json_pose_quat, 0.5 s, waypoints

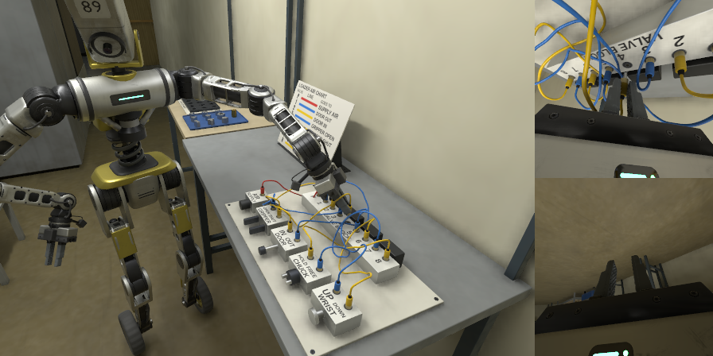R 45 -346 705, 38 -44 -81, 76 65 0, 26. L 696 351 980, 48 34 -81, -58 81 -1, 12. Base. Camera 1138 -289 1491, -68 55 -49, 63 78 0
{"right": {"position": [0.045, -0.346, 0.705], "rotation": [0.278, 0.396, 0.866, -0.126], "gripper": 0.026}, "left": {"position": [0.696, 0.351, 0.980], "rotation": [0.296, -0.291, 0.905, 0.092], "gripper": 0.012}, "base": [0.000, 0.000, 0.000]}

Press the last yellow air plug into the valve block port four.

{"right": {"rotation": [0.276, 0.401, 0.864, -0.128]}, "left": {"position": [0.697, 0.352, 0.962], "rotation": [0.296, -0.290, 0.905, 0.092], "gripper": 0.000}}
